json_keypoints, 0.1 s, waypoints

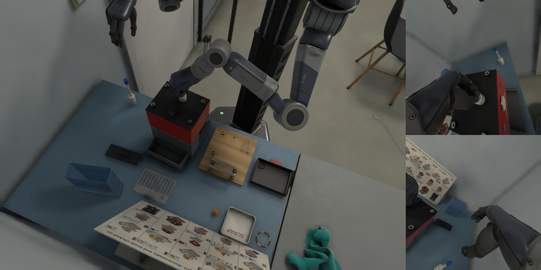R 458 -272 421, 25 9 -97, 91 33 26, 70, tips 15 4 124, 24 89 125, 7 89 125, -10 40 66, -21 39 59. L 418 -48 287, 0 -1 -100, -72 69 -1, 0, tips 15 -44 124, 24 -52 125, 6 -50 125, -10 -41 58, -21 -41 53. Base. Camera 825 400 1068, -37 -31 -88, -68 73 4
{"right": {"points": [428.7, -282.8, 537.2, 417.1, -286.9, 409.6, 499.3, -257.4, 433.2], "thumb": [15.2, 3.8, 124.4], "index": [23.9, 89.2, 125.3], "middle": [6.5, 89.3, 125.4], "ring": [-9.7, 40.5, 65.6], "little": [-21.4, 38.8, 59.3]}, "left": {"points": [417.9, -46.7, 406.8, 411.0, -40.9, 286.7, 425.4, -54.7, 286.9], "thumb": [15.2, -44.0, 123.9], "index": [23.9, -51.6, 124.6], "middle": [5.6, -49.8, 124.7], "ring": [-9.7, -41.4, 58.0], "little": [-21.5, -41.1, 52.7]}, "base": [0.0, 0.0, 0.000]}

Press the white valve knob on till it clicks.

{"right": {"points": [431.8, -283.7, 536.6, 419.1, -288.4, 408.9, 502.0, -258.3, 432.2], "thumb": [15.3, 3.7, 124.4], "index": [23.9, 89.4, 125.3], "ring": [-9.8, 40.5, 65.8], "little": [-21.2, 38.8, 59.3]}, "left": {"points": [418.3, -48.9, 392.7, 411.5, -41.1, 272.7, 426.0, -55.0, 272.7], "thumb": [16.4, -54.1, 120.3], "index": [22.8, -48.2, 123.5], "middle": [5.3, -44.4, 122.2], "ring": [-10.7, -42.7, 56.2], "little": [-21.4, -41.7, 51.4]}, "base": [0.3, -0.3, 0.000]}
